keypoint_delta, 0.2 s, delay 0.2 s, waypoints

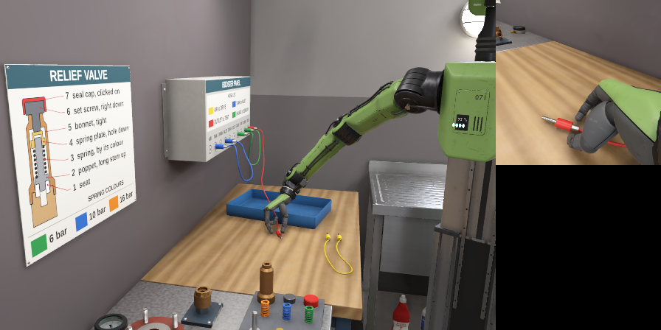R 113 584 1516, 9 88 -46, -98 1 -18, 14, tips 15 26 124, 15 68 125, 7 44 74, -10 40 66. Base. Camera 599, 0 22 98, 100 -1 0

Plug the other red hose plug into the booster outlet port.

R500500500505501501496501499t500500500i499500500m500500500r500501500 B500500500
